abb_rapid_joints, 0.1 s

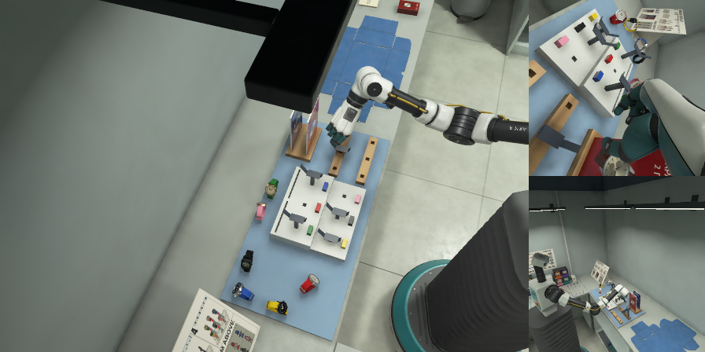R joints 42 31 70 60 -89 -85, 591 -397 170, 35 -10 -93, 29 96 0, 23, tips 15 20 124, 15 73 125, 6 44 74, -10 41 66, -22 40 59. Torso joints 450. Base. Camera 696 453 1397, 9 -49 -87, -100 -7 -7
MoveAbsJ [42.1,31.4,69.6,59.9,-89.2,-84.7], vmax, fine, tool0;
g_MoveTo 23.2;
Set_thumb [14.6,20.2,124.1];
Set_index [15.2,72.9,125.1];
Set_middle [5.8,43.8,73.9];
Set_ring [-9.8,40.6,66.0];
Set_little [-21.6,39.5,59.1];
Set_torso [450.3];
Set_base [0.0,0.0,0.0];

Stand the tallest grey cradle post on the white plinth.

MoveAbsJ [41.6,37.5,66.6,65.2,-90.1,-88.1], vmax, fine, tool0;
g_MoveTo 22.5;
Set_thumb [14.7,20.3,124.1];
Set_index [14.7,72.8,125.2];
Set_middle [5.7,44.0,74.1];
Set_ring [-9.8,40.6,65.5];
Set_little [-21.4,39.5,59.2];
Set_base [0.1,-0.1,0.0];
